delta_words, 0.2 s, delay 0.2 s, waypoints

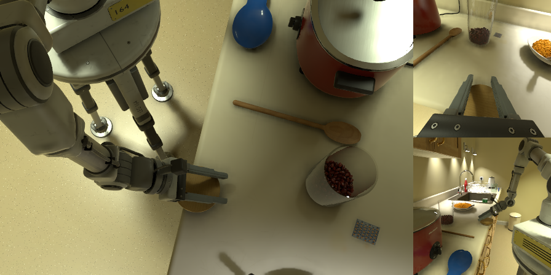R 28 934 136, 83 56 -6, -4 -4 -100, 42. Camera 972, 0 97 26, 100 0 0

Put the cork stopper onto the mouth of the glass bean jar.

R left 19 up 19 near 1 tipnear 13 ccw 5 tipright 4
